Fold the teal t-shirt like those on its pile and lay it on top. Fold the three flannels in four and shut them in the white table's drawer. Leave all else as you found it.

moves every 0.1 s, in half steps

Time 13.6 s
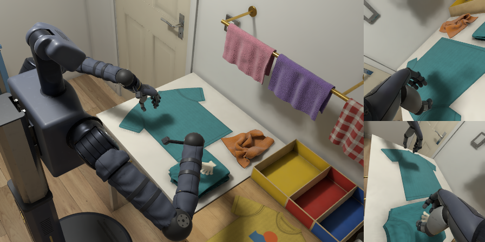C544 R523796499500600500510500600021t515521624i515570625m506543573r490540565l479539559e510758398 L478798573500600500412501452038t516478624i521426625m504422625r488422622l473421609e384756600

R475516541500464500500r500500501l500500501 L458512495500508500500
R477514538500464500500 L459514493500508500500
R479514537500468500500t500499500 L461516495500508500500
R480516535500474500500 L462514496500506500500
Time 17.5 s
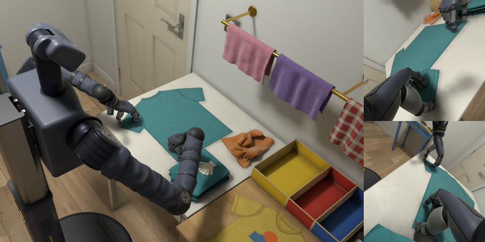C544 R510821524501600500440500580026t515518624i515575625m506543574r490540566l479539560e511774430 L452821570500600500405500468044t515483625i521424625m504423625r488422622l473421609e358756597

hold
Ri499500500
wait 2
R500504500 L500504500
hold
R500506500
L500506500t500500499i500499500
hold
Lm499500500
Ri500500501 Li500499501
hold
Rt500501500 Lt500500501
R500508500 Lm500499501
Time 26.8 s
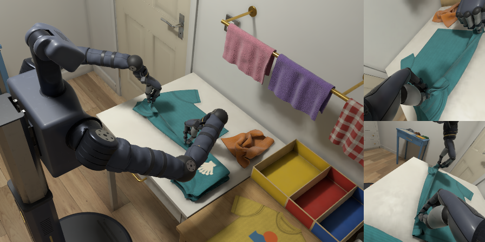C544 R523811536477596482439501579000t515539624i517554626m507545563r490543556l478542551e516764459 L480805593483598486407480469000t515460625i522448626m504449625r488453622l472451610e385750602

R516514515489500511500 L532524528493500509500
R514512511491500511500 L528522522493500509500
R511512509491500511500 L524520519493498509500
R511512509490500510500 L519522518494498508500
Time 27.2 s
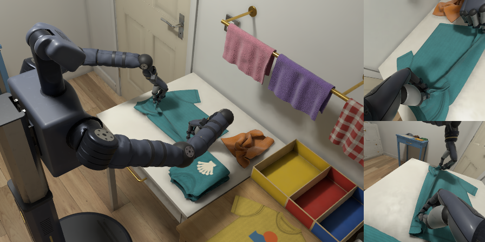C544 R526814538468591475439501579000t515539624i517554626m507545563r490543556l478542551e513759471 L486810598476595480409471470000t514460625i522448626m504449625r488453622l472451610e395751600

R509510507491500508500 L518524516494500508500
R506508505495500506500 L518524516494500508500
R503506502498500503500 L516520512495500506500
Re485470542 L508512506499500504500
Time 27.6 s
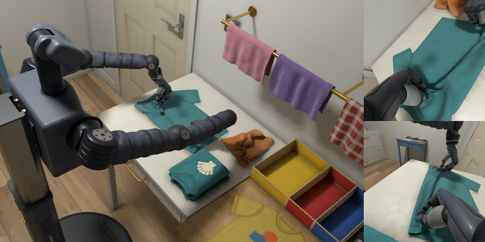C544 R527816540464588471439501580000t515539624i517553626m507545563r490543556l478542551e509752484 L489815602471592475411464472000t514460625i522449626m504449625r488453622l472451610e403753597

hold
hold
hold
hold
hold
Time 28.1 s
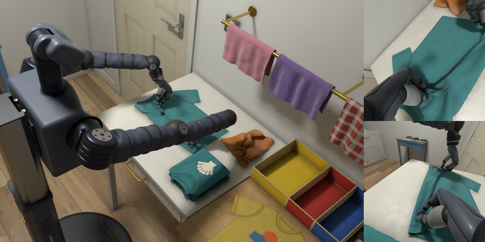C544 R527816539464588471439502579000t515539624i517553626m507545563r490543556l478542551e508749487 L490815602470592476411464472000t514460625i522449626m504449625r488453622l472451610e404752597

Re505504497
R502502501502500497500t505532483i507466480m500500501r500500501l500500501 L502502501t505465482i497520491m500507496r500497500l500497500
R503504500506500492500t502513494i502486493m500499505r500498503l500500503 L505506504t502486493i499504497m500496499r499490500l498489501
R503506500507500491500t500492499i499509499m500499506r500498506l501498506 L506506505t501509499i499487500m500488500r499480500l499477501
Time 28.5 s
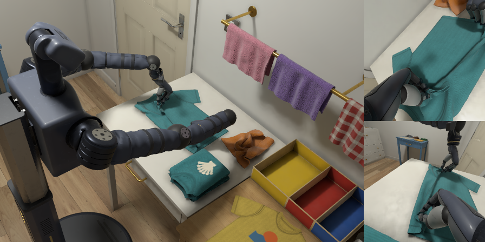C544 R528817540466590472439502579000t515538624i516554626m507544565r490542557l478542552e511753481 L490816602470592476411464472000t514460625i522448626m504448625r487449622l472447610e404753597

R503504500507500491500t500486500i499516499m500499509l501498507 L505506504t501517500i499483500m500484501r500480500l501482500
R503502502507500491500t500484501i499518500 L506504505500500497500t501520500i499482499m500484500l502489499
R503500505507500491500t500490501i499511501m500499504r500500502l500499503 L506504505t500511500i500491499m500492500l501496499
R508498506509500489500t500497500i499503500m500500502r500500502 L508500506502500497500t500503500i500498500
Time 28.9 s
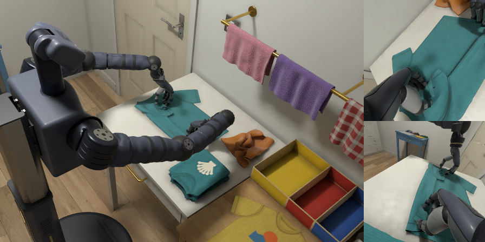C544 R529817540472593476439502579018t515524624i515570625m507543573r490541562l479540559e513757474 L491817603471592476411464472031t515476624i521430625m504430625r487430622l472429610e406753596

R508498506510500490500i500499500r500500502 L509498507505500494500
R511500506510500490500r500500502 L511498509506500492500t500499500
R513498510509500489500r500500502 L511500509505500494500
R514498511509500489500t500503500i500498500 L513498510505500494500
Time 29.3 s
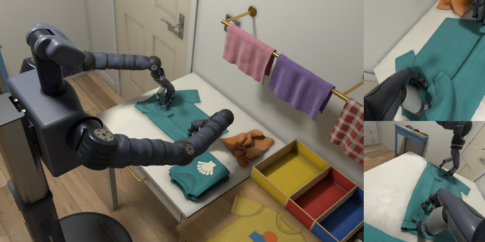C544 R531817542481597484439501579019t515523624i515571625m507543574r490540565l478539560e514758470 L494817605475595479409470470032t515477624i521430626m504430625r487430622l472427610e406753596

R513498513509500489500t501508499i501493499m500500498r500500499l501501498 L514498511505500494500
R514500511509500489500t501512498i501489498m500500497r500500497 L514498511505500494500
R514498511509500489500t500497500i500502500m499500500r500500501l500500501 L513496510505500494500
R514490511507502491500t499493501i499506501l500500501 L513488510509500492500
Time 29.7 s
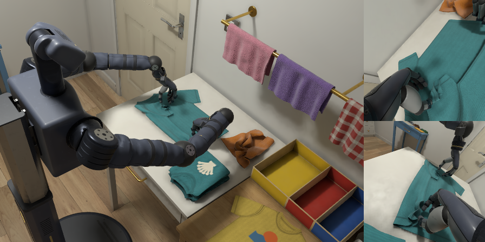C544 R535817545489599490439501580007t516531623i516563624m506543572r490540564l479539558e515758469 L497817608479596483408475470032t515477624i521430626m504430625r487430622l472427610e406753596

R513480510507504491500m500500502 L514478511510500487500
R513464510509506489500 L513466510510500487500
R514452508507506491500 L513454510510500487500e486480514
R514442508507504491500 L513444510510500487500
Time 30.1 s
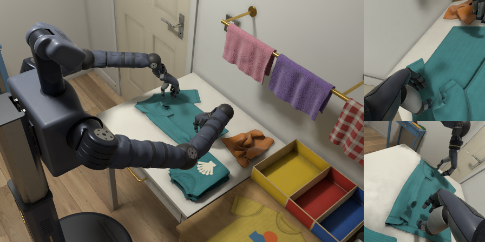C544 R538810548496600496442501582018t515524624i515570625m506543574r490540566l479540559e517758465 L500810610488599490406486468032t515477624i521430626m504430625r487430622l472427610e404751598

R514442508507504491500 L510444510509500489500
R509462505 L508464506505500494500
hold
hold
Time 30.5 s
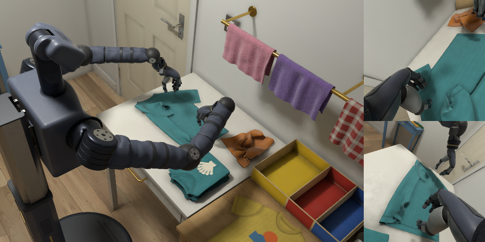C544 R540802549500600499444501583018t515524624i515570625m506543574r490540566l479540559e519756463 L502802612493600494406492468032t515477624i521430626m504430625r487430622l472427610e403748599

L500500500
B501500500
B509500500
B523500500
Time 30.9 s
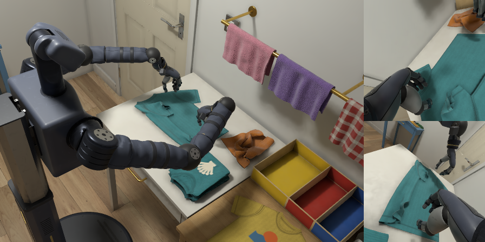C544 R541802549500600499444501583018t515524624i515570625m506543574r490540566l479540559e520756464 L503801613493600494406492468032t515477624i521430626m504430625r487430622l472427610e404748600

B538500500
B547500500
B548500500
B542500500
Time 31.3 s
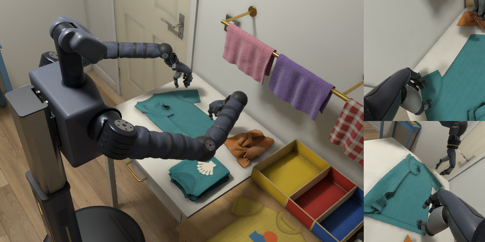C544 R556803562500600499444501583018t515524624i515570625m506543574r490540566l479540559e534756475 L518803625493600494406491468032t515477624i521430626m504430625r487430622l472427610e418748612

B530500500
B514500500
hold
hold
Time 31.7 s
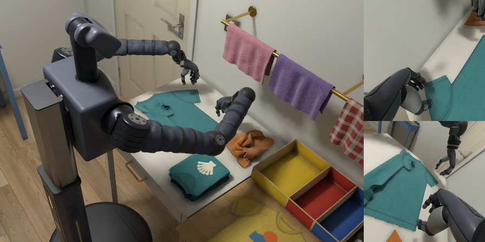C544 R563803567500600499444501583018t515524624i515570625m506543574r490540566l479540559e541756480 L524803630493600494406491468032t515477624i521430626m504430625r487430622l472427610e424748617

R494494495
hold
hold
hold
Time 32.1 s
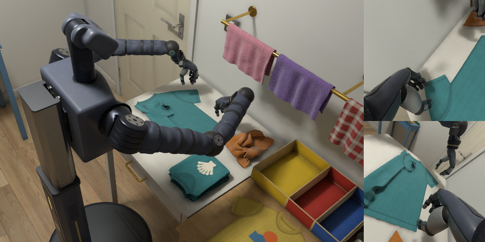C544 R562802566500600499444501583018t515524624i515570625m506543574r490540566l479540559e540756480 L524802630493600494406492468032t515477624i521430626m504430625r487430622l472427610e424748616

hold
hold
hold
hold
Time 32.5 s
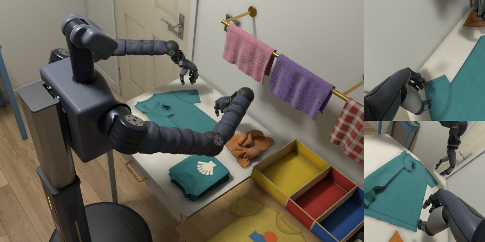C544 R561802566500600499444501583018t515524624i515570625m506543574r490540566l479540559e540756480 L523802629493600494406492468032t515477624i521430626m504430625r487430622l472427610e424748616

Lt500503501i500496501m500503499r500501499
Lt499513502i498484502m500516488r501510495l501504499
Lt500525501i496474500m501523472r501524479l505521490
Lt500529499i495473497m502521457r502528459l507532472
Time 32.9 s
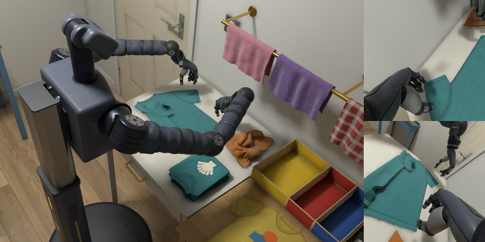C544 R562802566500600499444501583018t515524624i515570625m506543574r490540566l479540559e540756480 L524802629493600494406492468045t515490626i519413628m504447610r487443613l474436607e424748616

Lt500522497i496481496r503516455l504526458
Lm501503483r502505473l502510464
Lm500501494r500501491l501501483
Lm500499496r500500495l501500494
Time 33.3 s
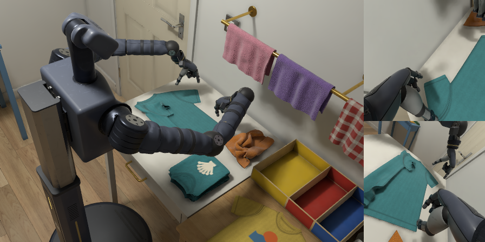C544 R562802566500600499444501583018t515524624i515570625m506543574r490540566l479540559e540756480 L524802629493600494406492468070t515512623i515395624m506458577r491460571l479462563e424748616

Lm500499497l500499497
hold
hold
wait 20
R502504501 L503504500500496500500t500489502i500512502
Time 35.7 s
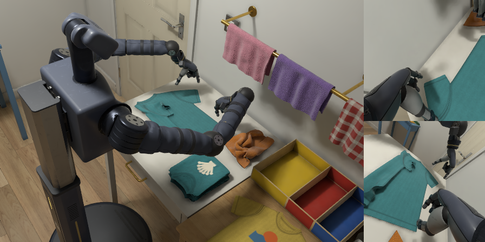C544 R562802566500600499444501583018t515524624i515570625m506543574r490540566l479540559e540756480 L524802629493600494406492468071t515512623i515394624m506457574r490460566l479461560e424748616

R500508503 L506508502501492498500t500484502i500517502
R499510504 L508510503501490498500t500486501i500515501
R502510504 L508510503503488500500t500491500i500511500
R502510504 L506510502503488500500t500492499i500510499
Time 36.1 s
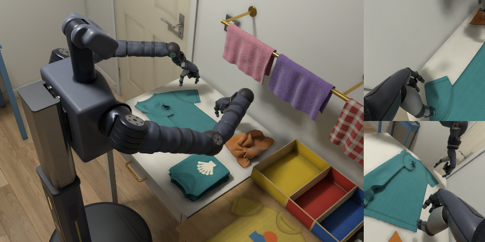C544 R562804567500600499444501583018t515524624i515570625m506543574r490540566l479540559e540756481 L525804630494600495408493461045t515495625i515414626m506457574r490460566l479461560e426749616

R502510504 L506510502501490498500t500490500i500511500
R500510503 L506510502501490498500t500490500i500512500
R499508504 L506510502501490498500t500490500i500510500
R501508506 L506510502504490498500t500491500i500505500
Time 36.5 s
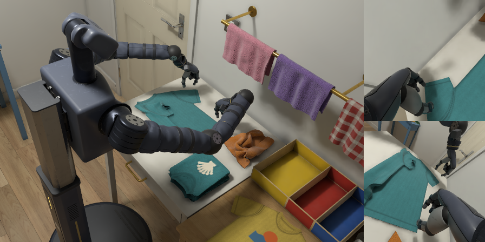C544 R562806568500600499444501583018t515524624i515570625m506543574r490540566l479540559e539756483 L527806631496600495412494454026t515483625i515428625m506457574r490460566l479461560e427751615

R502510504 L508510503504490498500t500499500
R502510504 L508510503501490498500t501492498i501512498m500500499r500500498l500500499
R502510504 L508510503501490498500t500497500i500502500m500499500r500500499l500501500
R502510504 L507508501501490498500t501492499i501506499m500500499
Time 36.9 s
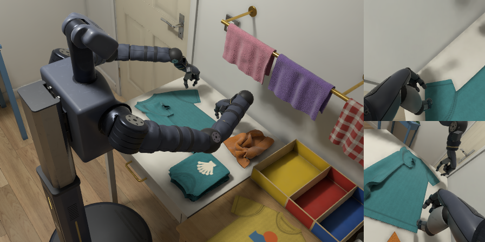C544 R562809569500600499444501583018t515524624i515570625m506543574r490540566l479540559e538756485 L528808631497600497415496447015t515476624i516436625m506456573r490460565l479461559e429752613

R499508504 L506510502501488498500t501484496i502513496m500500497r500499498l500500498
R500508503 L506510502503488500500t500501500i499497500m500500501r500500501l501500500
R500510503 L506510502503490500500
R502510504 L509510502501490498500t499509502m500500502l500500501
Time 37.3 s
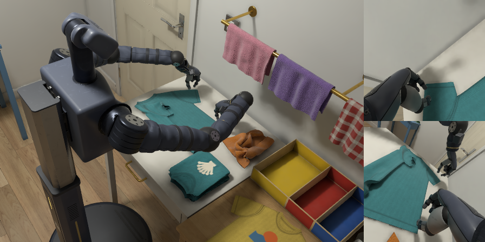C544 R563811570500600499444501583018t515524624i515570625m506543574r490540566l479540559e537756486 L530811632498600498420497440012t515472624i516435625m506456574r490460566l479461559e431753612

R502510504 L508510503501490498500
R501508506503500500500 L508510503501490498500
R501508506 L506510502504490498500
R500510503 L506508502504490498500
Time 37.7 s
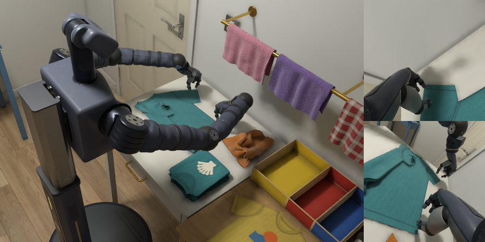C544 R563813571500600500444500583018t515524624i515570625m506543574r490540566l479540559e536757488 L531813633499600499425499434017t515476624i515432625m506456574r490460566l479461559e433755610

R500508503 L506508502501490498500
R502506501
L503502500500498500500
hold
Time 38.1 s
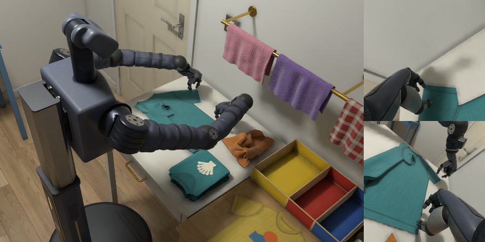C544 R563814571500600500444500583018t515524624i515570625m506543574r490540566l479540559e536757489 L532814633500600500428500431017t515476624i515432625m506456574r490460566l479461559e434755609

hold
R500508503500498500500 L499506504
R503516505500494500500 L499516507
R505520507500494500500 L499522507
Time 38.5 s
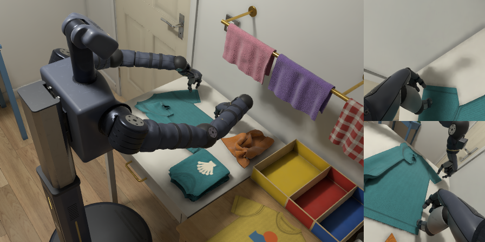C544 R563815572500600500443500582018t515524624i515570625m506543574r490540566l479540559e535756492 L532815634500600500428500431017t515476624i515432625m506456574r490460566l479461559e435756609

R505520507498494499500 L499520507
R505520507498494499500 L499518507
R503518505500494500500 L501516506
L502512504
